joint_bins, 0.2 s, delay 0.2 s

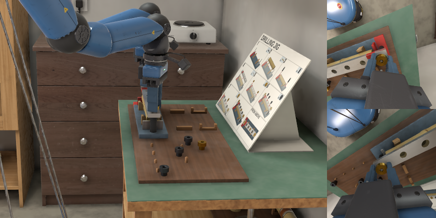R joints -53 31 62 0 -93 -114, 402 211 845, 0 -1 -100, 22 98 0, 29. L joints 43 6 98 0 -104 114, 367 479 844, 0 0 -100, 39 92 0, 28. Torso joints 721. Base. Camera 445 -1202 1295, -1 95 -31, 100 2 4

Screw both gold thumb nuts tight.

127 127 129 126 128 213 53 129 129 127 130 128 42 52 128 128 128 128
